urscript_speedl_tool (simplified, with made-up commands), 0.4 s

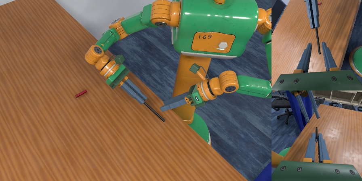R 39 797 603, 74 47 -48, -56 5 -83, 7. L 122 792 572, -78 63 5, 37 39 85, 30. Camera 894, 2 78 63, 100 -2 0

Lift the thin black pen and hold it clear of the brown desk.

right: speedl(in_tool([-0.002, -0.001, 0.004, 0.00, 0.06, 0.01]), a=5)
right: rq_move(255)
left: speedl(in_tool([0.000, 0.000, 0.000, 0.00, 0.00, 0.00]), a=5)
left: rq_move(159)
